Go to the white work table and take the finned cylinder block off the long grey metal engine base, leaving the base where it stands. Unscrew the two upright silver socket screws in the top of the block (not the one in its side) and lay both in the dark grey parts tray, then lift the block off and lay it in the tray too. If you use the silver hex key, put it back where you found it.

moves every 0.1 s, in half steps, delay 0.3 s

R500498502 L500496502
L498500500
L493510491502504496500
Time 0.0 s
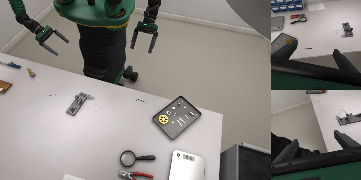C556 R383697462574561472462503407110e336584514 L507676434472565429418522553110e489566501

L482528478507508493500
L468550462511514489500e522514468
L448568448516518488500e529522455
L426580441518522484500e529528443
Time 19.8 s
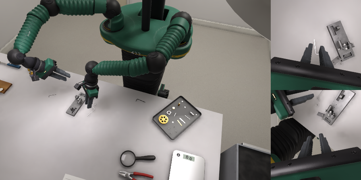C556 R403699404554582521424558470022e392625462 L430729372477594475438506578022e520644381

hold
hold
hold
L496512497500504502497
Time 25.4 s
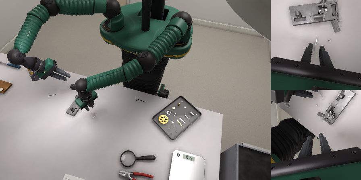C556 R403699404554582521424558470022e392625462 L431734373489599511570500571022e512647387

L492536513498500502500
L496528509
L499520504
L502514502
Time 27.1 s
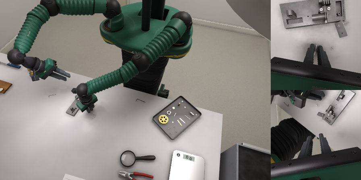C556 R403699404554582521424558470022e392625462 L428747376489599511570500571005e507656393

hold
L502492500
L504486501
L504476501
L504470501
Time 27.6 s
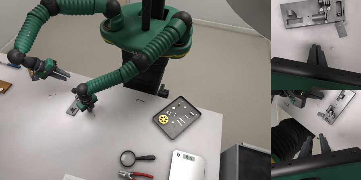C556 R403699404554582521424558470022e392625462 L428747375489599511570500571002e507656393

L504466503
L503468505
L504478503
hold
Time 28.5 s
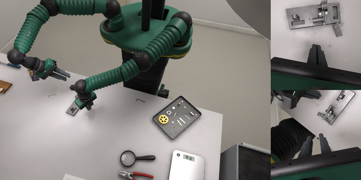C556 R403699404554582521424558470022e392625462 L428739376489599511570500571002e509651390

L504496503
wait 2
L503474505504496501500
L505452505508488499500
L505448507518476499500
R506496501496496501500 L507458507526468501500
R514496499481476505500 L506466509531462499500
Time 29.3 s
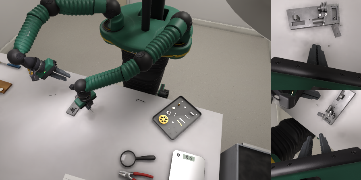C556 R403699404554582521424558470022e392625462 L428735376488598513568499574002e510649389

R525494494464456508500 L506468509531460499500
R532494491455446510500 L506470511531460499500
R534492492451444512500 L506470511530460501500
R534492492451444512500 L506468509532458502500
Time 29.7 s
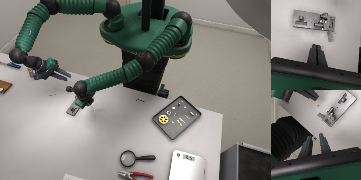C556 R405699403548586518429550451022e392623465 L429728377483594529546482587002e512648387

R536492492454444510500 L505468507533458500500
R536492490454442510500 L503470507533458500500
R535492488454442510500 L503470509531460499500
R535492488454444510500 L503468507530460501500
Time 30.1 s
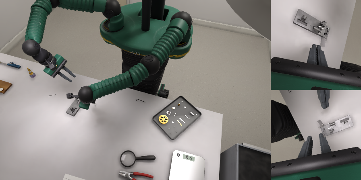C556 R411699401537593506450525417022e391620473 L429722379474587541522464591002e517649384

R537490488454444510500 L503466507532458502500
R538490491452444508500 L503468507532458502500
R539490489452444508500 L503468505532460502500
R539490489454444510500 L504468503533460500500
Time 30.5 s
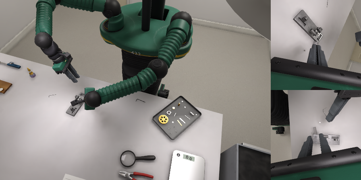C556 R418698399530595488490491401022e390622483 L429717380460577550495444583002e526651379

R541490489454444510500 L502468502533458500500
R541492489455446510500 L502468502530458501500
R539498489460452509500 L504470503528462501500
R535510488473468505500 L504480503518476501500
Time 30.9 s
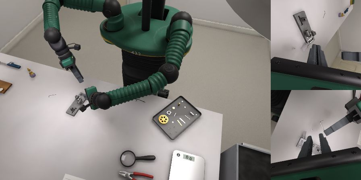C556 R426696396533589469531459414022e390631493 L429711380445565552472427562002e538654375

R527520487487484502500 L502492500508492501500
R514516490 L502496500
R505506495e499514496
Re500512500
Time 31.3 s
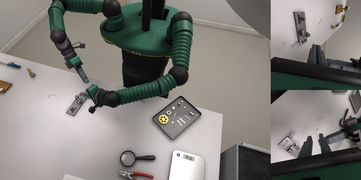C556 R434698393539582459556443440022e390643498 L429706381433557548461418542002e549656373

hold
hold
R504502499493500495500 L502498500505500505500
R507508497484500487500 L502498500512500512500
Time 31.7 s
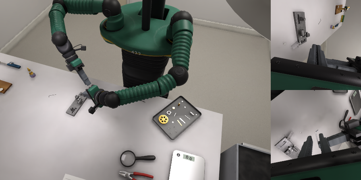C556 R434699392539582459556443440022e390644497 L429706381433557548461418542002e548655373

R509510497481502482500 L502498502516500515500
R509512497483502483500 L502496502516500515500
R509512494486500487500 L504496501516500515500
R512512492490500490500 L504496499514500515500
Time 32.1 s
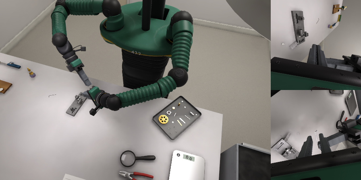C556 R435701392544576453552435445022e392649500 L429706381430550551465414537002e549659374

R512512492 L504498501510500510500
R512512490496500497500
R512512490498500500500
R512510492
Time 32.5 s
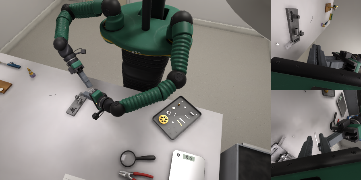C556 R436704390551567446546426451022e395660505 L429706381426537556474407528002e549667376

R509504496
hold
hold
hold
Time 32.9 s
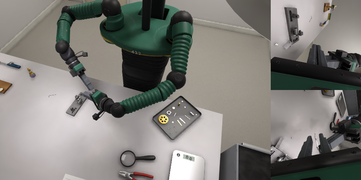C556 R438707388551566446545425451022e396662503 L429706381426536556475407527002e549668377

R502496500500500500478
hold
hold
hold
hold
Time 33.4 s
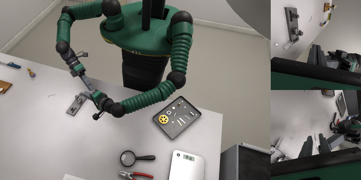C556 R439707388551566445545425451014e396662503 L429706381426536556475407527002e549668377

hold
L502498500498500500518
hold
L502496502
hold
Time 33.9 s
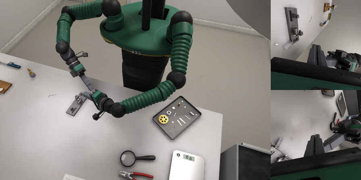C556 R439707388551567446545425451002e396662503 L429706381426536556475407527002e549668377

L511492494
L527484483
L539482476494502501500
L543486477484506501500
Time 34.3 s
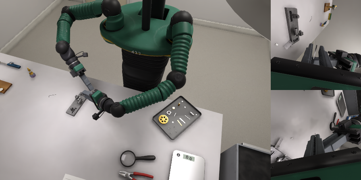C556 R439707388551566446545425451002e396662503 L429706381426537556475407527020e549668377

R495500503505514497500 L535498488465516504500
R482506507515536486500 L522514500446524505500
R474512512522554480500e507488530 L512524510434530505500
R469512513524560478500e506484525 L510526514430534506500
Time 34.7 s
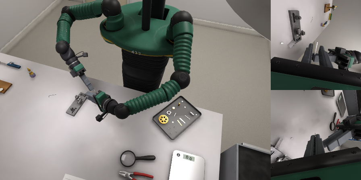C556 R439707388551566446545425451002e396662503 L436704376427540555476409533020e554666375

R469512513524560478500e504484521 L510528512430538508500
R470512511524560478500e503488515 L512528510432540508500
R471512513524560478500e504496511 L515526509436542507497
R471512513526560478500e501502504 L517524509440542506500
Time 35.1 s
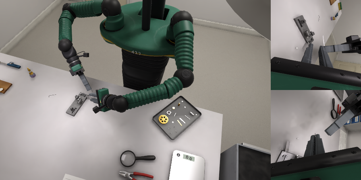C556 R433710389540569439516430431002e397659508 L439709377435560547490432572020e556659373

R471514515526560478500e500506498 L517522507444542506493
R471514515526560478500e499508494 L515520507448540505500
R471514515524560478500e498508489 L513514504461532503500
R471512515524560478500e495508483 L508504503479516502500
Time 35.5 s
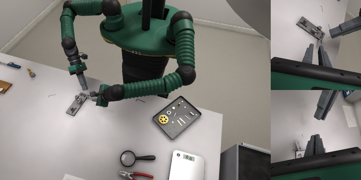C556 R427713392525575438472444422002e398658511 L441715379444576533519473594017e556652371

R473514515526560478500e492508476
R473514515526560478500e492508474
R474516518524558480500e493506472
R474516518524558480500e493508472
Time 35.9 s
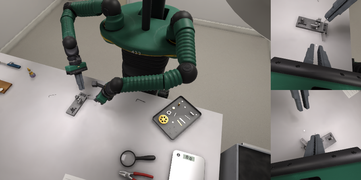C556 R420716395512582445433466434002e397660509 L443719380448582523541501591013e556649371

R477522516524554482500
R481530515521548483500
R488538512514534488500
R495540507507518495500
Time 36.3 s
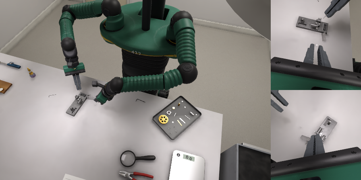C556 R413721398504591458405491470002e396662503 L443719380448582523541501591013e556648371

R501532504
R502514500500500500500
R502500500
hold
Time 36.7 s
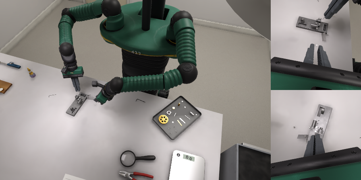C556 R411728400503594466401500490002e396664501 L443719380448582523540501591013e556648371

hold
R503502496
R504508491e502514490
R504510489
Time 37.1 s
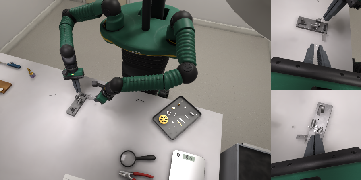C556 R411731400504594466401500490002e396665501 L443719380448582523540500591013e556648371

R504508491
R503508494
R502506498
R502504500
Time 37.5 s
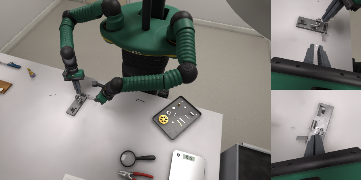C556 R411733398504594466401500489002e396667498 L443719380448582523540500591013e556648371

R502502500
R502500500
hold
hold
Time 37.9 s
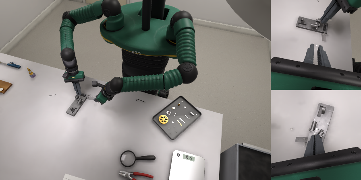C556 R411734398504594466401500490002e396668498 L443719380448582523540500591013e556648371

R502500502
hold
R502498502506500501500
R502498502512500502500
R502498502518500503500
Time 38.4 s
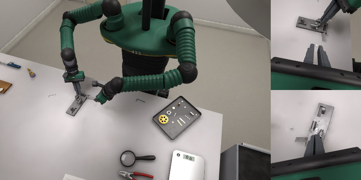C556 R411734398504594466401500490002e396668498 L443719380448582523540500591013e556648371

R502498500520500502500
R502498500520500502500
R502498500518500503500
R502498498518500503500
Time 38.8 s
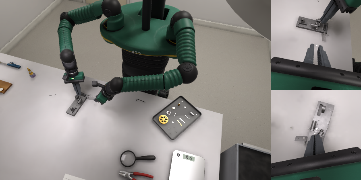C556 R411734398502597474401500489002e394666493 L443719380448582523540500591013e556648371

R502498498520500504500e495490448
R502498498518500501500
R502498498514500502500
R502498498510500502500
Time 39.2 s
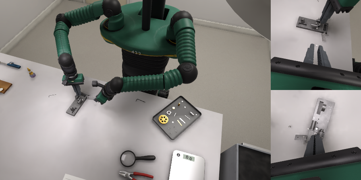C556 R411734397501599490401500489002e392661480 L443719380448582523540501591013e556648371

R502498498508500501500
hold
R502500498502500500500
hold
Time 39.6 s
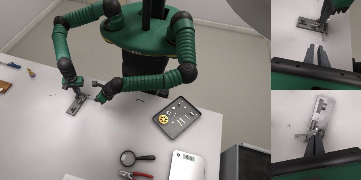C556 R411734397500600499401500489002e392660473 L443718380448582523540501591013e556648371

hold
hold
R502500500498488500500
R500500500498474500500
R500500500500460500500
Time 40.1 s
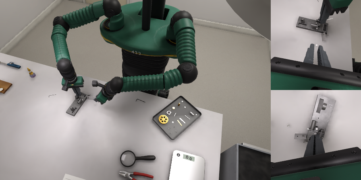C556 R411734397500600500401500490002e392659472 L443718380448582523540501591013e556648371

R498500498500448500500e499494494
R498500498500436500500
R496500497500428500500
R496500497500424502500e497484493
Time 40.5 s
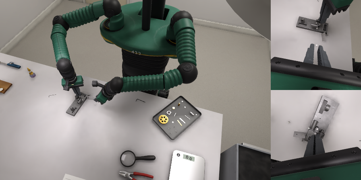C556 R411734397500600500404500473002e391658472 L443718380447582523540501591013e556648371

R499500496500424502500
R499500496500434500500
R498500498500448500500e501498496
R500498500498470500500
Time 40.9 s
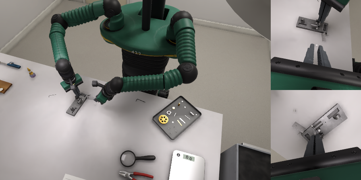C556 R410734396500600500428500430002e391655471 L443718380447582523540501591013e556648371

R502498502500488502520
R502496502
R502496502500500500500
hold
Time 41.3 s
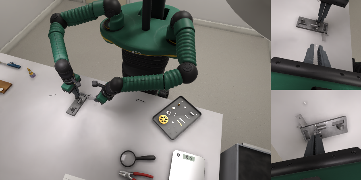C556 R409734395500600500459500409002e391653471 L443719380447582523540500591013e556648371

hold
hold
hold
hold
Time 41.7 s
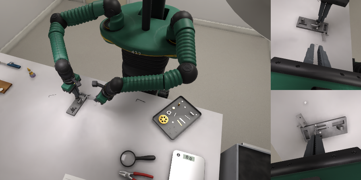C556 R409734395500600500459500409016e390653471 L443719380448582523540500591013e556648371

hold
R502482502
R501470508500500500478
R499476538
R495490564
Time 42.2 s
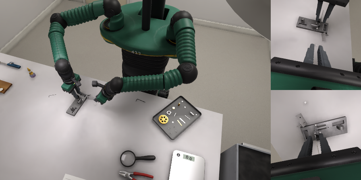C556 R409733396500600500459500409022e390653471 L443719380448582523540500591013e556648371

R495504550
R495514519
R496518501
R491514492
